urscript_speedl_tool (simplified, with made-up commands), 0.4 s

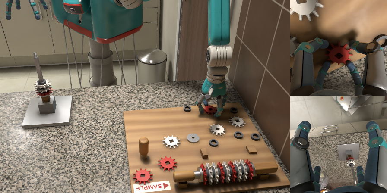R -431 390 1064, 0 100 0, 71 0 -70, 126, tips 0 -73 123, 72 0 123, 0 72 123, -72 0 123. L 237 666 840, 1 100 0, -94 1 -34, 57, tips 0 35 123, 35 0 123, 0 -35 123, -35 0 123. Base. Camera 1568, 0 59 81, 100 0 0

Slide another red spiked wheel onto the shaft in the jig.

right: speedl(in_tool([0.000, 0.000, 0.000, 0.00, 0.00, 0.00]), a=5)
right: rq_move(0)
right: set_thumb([0.000, 0.000, 0.000])
right: set_index([0.000, 0.000, 0.000])
right: set_middle([0.000, 0.000, 0.000])
right: set_ring([0.000, 0.000, 0.000])
left: speedl(in_tool([0.000, 0.001, 0.002, 0.00, 0.00, 0.00]), a=5)
left: rq_move(208)
left: set_thumb([0.000, -0.038, 0.000])
left: set_index([-0.041, 0.000, 0.000])
left: set_middle([0.000, 0.039, 0.001])
left: set_ring([0.038, 0.000, 0.000])
set_base([0.000, 0.000, 0.000])
